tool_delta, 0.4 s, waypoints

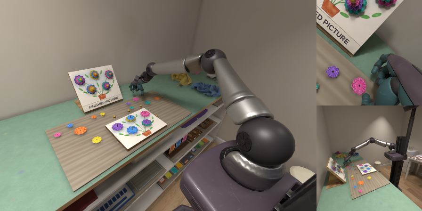R -106 491 848, 0 100 -1, -80 1 61, 29, tips 16 16 107, 16 78 108, 6 43 74, -10 40 66, -21 39 59. Base. Camera 542, 5 56 83, 100 -9 0

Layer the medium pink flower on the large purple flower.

R501502543500500500501t499500500i500501500m500500500r500500500l500500500 B500500500
